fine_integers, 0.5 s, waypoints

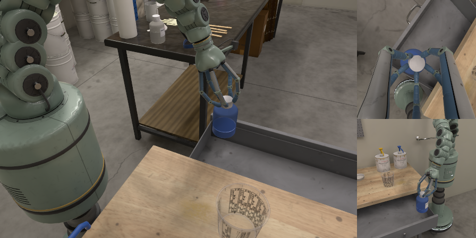R 397 -432 105, 1 -43 -90, -96 26 -14, 37, tips 0 -24 191, 25 -8 191, 14 20 191, -15 21 191, -25 -8 192. Camera -300 -617 624, 68 36 -64, 44 -90 -3
39691,-43226,10513,16900,-22871,5220,3707,0,-2426,19098,2532,-823,19144,1427,1964,19072,-1508,2076,19124,-2474,-804,19164

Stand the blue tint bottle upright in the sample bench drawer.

41267,-41885,1013,17792,-22453,5429,2313,0,-658,18433,135,-224,18333,49,94,18208,-117,-11,18222,88,-16,18183
